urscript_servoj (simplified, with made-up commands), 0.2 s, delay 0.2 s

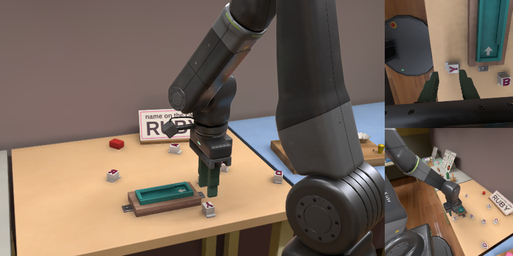R joints -29 25 118 0 37 114, 366 96 77, 0 0 -100, 100 9 0, 35. Torso joints 479. Base. Camera -435 397 587, 87 -28 -40, -30 -95 3
servoj([-0.5079, 0.4416, 2.0576, 0.0031, 0.6458, 1.9901])
rq_move(175)
set_torso([0.479])
set_base([0.000, 0.000, 0.0000])

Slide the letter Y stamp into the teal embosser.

servoj([-0.4992, 0.4563, 2.0628, 0.0035, 0.6182, 1.9905])
